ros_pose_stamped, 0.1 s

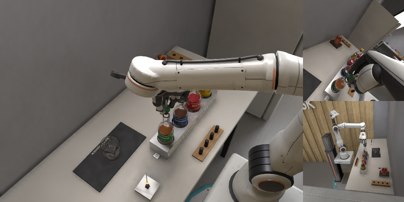R 435 19 262, -1 -1 -100, 10 -100 1, 18, tips 22 46 176, 34 84 178, 8 86 178, -15 60 80, -31 60 72. Base. Camera 118 483 916, 42 -52 -74, -79 -61 -3
pose: {position: {x: 0.4347, y: 0.0185, z: 0.2622}, orientation: {x: 0.999, y: 0.048, z: -0.004, w: 0.006}}
gripper: {position: 0.0176}
thumb: {thumb_x: 0.0217, thumb_y: 0.0463, thumb_z: 0.1764}
index: {index_x: 0.0341, index_y: 0.0845, index_z: 0.1776}
middle: {middle_x: 0.0082, middle_y: 0.0861, middle_z: 0.1781}
ring: {ring_x: -0.0146, ring_y: 0.0601, ring_z: 0.0795}
little: {little_x: -0.0315, little_y: 0.0598, little_z: 0.0719}
base: {forward: 0.0000, left: 0.0000, turn_left: 0.000}

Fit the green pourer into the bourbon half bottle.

pose: {position: {x: 0.4346, y: 0.0166, z: 0.2428}, orientation: {x: 0.999, y: 0.048, z: -0.009, w: 0.012}}
gripper: {position: 0.0030}
thumb: {thumb_x: 0.0260, thumb_y: 0.0812, thumb_z: 0.1629}
index: {index_x: 0.0304, index_y: 0.0698, index_z: 0.1720}
middle: {middle_x: 0.0079, middle_y: 0.0690, middle_z: 0.1701}
ring: {ring_x: -0.0149, ring_y: 0.0604, ring_z: 0.0793}
little: {little_x: -0.0309, little_y: 0.0598, little_z: 0.0717}
